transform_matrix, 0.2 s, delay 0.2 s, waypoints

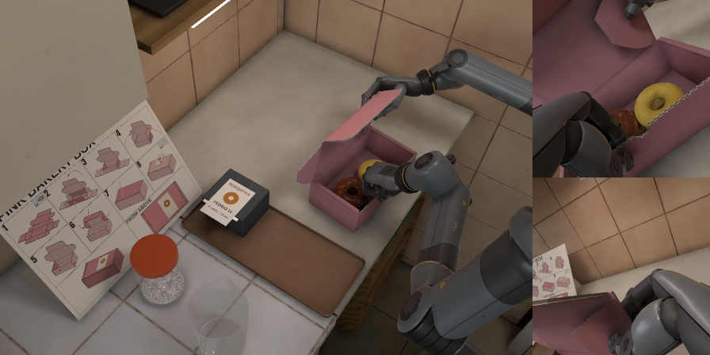R 599 -44 1053, -12 88 -47, 99 15 1, 8, tips 17 35 122, 25 59 124, 6 59 124, -13 42 60. L 455 68 959, 3 0 -100, -99 -12 -3, 0, tips 18 -38 122, 24 -51 123, 6 -51 123, -14 -43 56. Base. Camera 31 783 1995, 48 -41 -78, -65 -76 1
right matrix: -0.076 0.989 -0.124 0.599 0.461 0.145 0.875 -0.044 0.884 0.009 -0.467 1.053; gripper: 0.008; thumb: 0.017 0.035 0.122; index: 0.025 0.059 0.124; middle: 0.006 0.059 0.124; ring: -0.013 0.042 0.060
left matrix: 0.123 -0.992 0.032 0.455 -0.992 -0.123 -0.001 0.068 0.005 -0.032 -0.999 0.959; gripper: 0.000; thumb: 0.018 -0.038 0.122; index: 0.024 -0.051 0.123; middle: 0.006 -0.051 0.123; ring: -0.014 -0.043 0.056
base: 0.000 0.000 0.000

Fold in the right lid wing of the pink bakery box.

right matrix: -0.069 0.990 -0.120 0.602 0.466 0.138 0.874 -0.086 0.882 0.004 -0.471 1.063; gripper: 0.011; thumb: 0.016 0.033 0.122; index: 0.025 0.060 0.124; middle: 0.006 0.060 0.124; ring: -0.013 0.041 0.061
left matrix: 0.115 -0.993 0.025 0.455 -0.993 -0.115 0.003 0.069 0.000 -0.026 -1.000 0.953; thumb: 0.022 -0.062 0.111; index: 0.023 -0.038 0.117; middle: 0.006 -0.039 0.116
base: 0.000 0.000 -0.001
